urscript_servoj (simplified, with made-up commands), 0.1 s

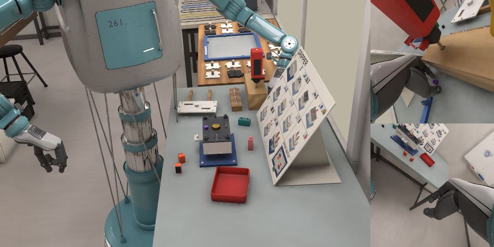R joints 50 73 -74 98 103 -37 -48, 413 -342 952, 0 0 -100, 58 82 0, 10, tips 15 29 125, 15 64 125, 7 44 74. L joints -26 45 19 73 95 -67 -101, 214 501 815, 0 0 -100, -57 82 0, 15, tips 15 -26 124, 15 -69 125, 7 -43 74. Torso joints 436. Base. Camera 1409 -335 1599, -80 31 -51, 40 91 -9
right: servoj([0.8649, 1.2776, -1.2893, 1.7020, 1.8024, -0.6413, -0.8363])
right: rq_move(229)
right: set_thumb([0.015, 0.029, 0.125])
right: set_index([0.015, 0.064, 0.125])
right: set_middle([0.007, 0.044, 0.074])
left: servoj([-0.4541, 0.7786, 0.3389, 1.2793, 1.6624, -1.1629, -1.7558])
left: rq_move(214)
left: set_thumb([0.015, -0.026, 0.124])
left: set_index([0.015, -0.069, 0.125])
left: set_middle([0.007, -0.043, 0.074])
set_torso([0.436])
set_base([0.000, 0.000, 0.0000])

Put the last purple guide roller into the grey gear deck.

right: set_thumb([0.016, 0.030, 0.125])
right: set_index([0.016, 0.064, 0.125])
left: servoj([-0.4632, 0.7901, 0.3307, 1.2802, 1.6813, -1.1529, -1.7589])
left: rq_move(219)
left: set_thumb([0.015, -0.028, 0.124])
left: set_index([0.015, -0.067, 0.125])
left: set_middle([0.007, -0.043, 0.072])
